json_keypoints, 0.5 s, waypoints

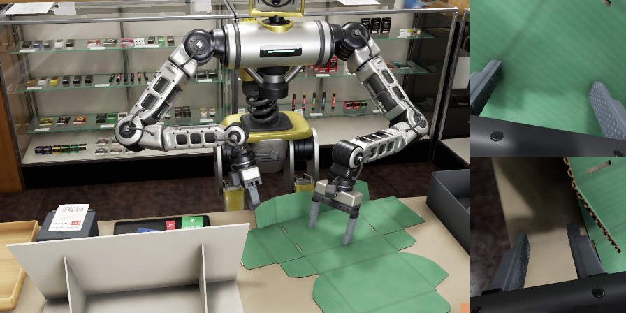R 314 -103 27, 31 20 -93, 94 8 33, 40. L 430 69 17, 16 -19 -97, -77 -63 0, 94. Base. Camera 1477 -344 818, -87 14 -47, 15 99 0
{"right": {"points": [276.3, -126.5, 138.6, 285.2, -104.9, 17.1, 341.8, -100.2, 37.0]}, "left": {"points": [411.5, 91.6, 133.2, 386.3, 32.9, 16.8, 474.3, 104.8, 17.0]}, "base": [0.0, 0.0, 0.000]}

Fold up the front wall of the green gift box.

{"right": {"points": [281.3, -131.2, 138.9, 288.6, -108.8, 17.5, 344.9, -100.9, 37.2]}, "left": {"points": [418.0, 103.1, 144.2, 401.4, 41.8, 27.5, 476.7, 127.4, 27.5]}, "base": [-0.1, 0.0, 0.000]}
